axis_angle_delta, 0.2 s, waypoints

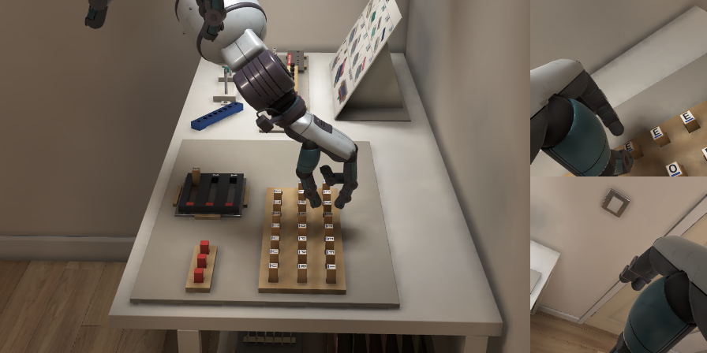R 670 -183 522, 0 0 -100, 100 0 0, 119, tips 21 -14 152, 30 130 154, 6 130 155. L 830 227 81, 0 2 -100, -98 -20 0, 9, tips 21 -37 153, 23 -80 155, 9 -54 93. Camera 984 -1036 768, -19 87 -45, 98 21 -1

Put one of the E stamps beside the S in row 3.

right position: -0.1 0.1 0.0; index: 0.0 0.0 0.0; middle: 0.0 0.0 0.0
left position: 0.1 0.1 -0.4; rotation: -0.07 -0.99 0.08 0.5; gripper: 0.9; thumb: 0.0 0.0 0.0; index: 0.0 0.0 0.0; middle: 0.0 0.0 -0.1
